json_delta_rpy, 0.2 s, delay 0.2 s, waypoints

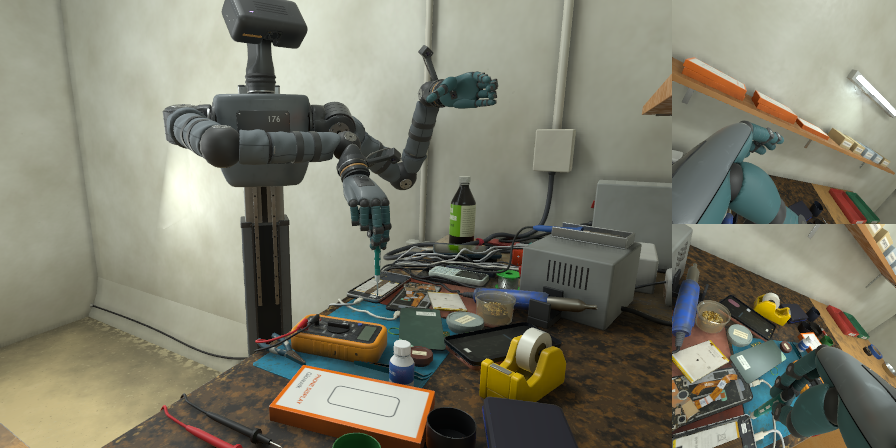R 389 196 123, 13 3 -99, 99 9 13, 1, tips 14 39 124, 25 55 126, 5 53 125, -10 43 56, -22 42 51. L 321 388 411, 79 -56 -24, -61 -76 -23, 96, tips 15 12 123, 21 -106 124, 4 -106 125, -13 -107 122, -28 -104 102. Camera 1174 -46 342, -96 20 -22, 20 98 -1

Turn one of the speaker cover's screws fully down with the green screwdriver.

{"right": {"position": {"x": 0.0, "y": 0.1, "z": 4.0}, "rotation": {"roll": -0.1, "pitch": 0.1, "yaw": 0.0}, "grip": 0.00, "thumb": {"thumb_x": 0.0, "thumb_y": 8.0, "thumb_z": -2.0}, "index": {"index_x": -2.0, "index_y": -6.6, "index_z": -2.2}, "middle": {"middle_x": 0.0, "middle_y": -3.6, "middle_z": -1.6}, "ring": {"ring_x": -0.2, "ring_y": -0.8, "ring_z": 0.2}, "little": {"little_x": 1.1, "little_y": 0.0, "little_z": 0.1}}, "left": {"position": {"x": 0.9, "y": -0.6, "z": 0.3}, "rotation": {"roll": 0.1, "pitch": 0.1, "yaw": 0.0}}}
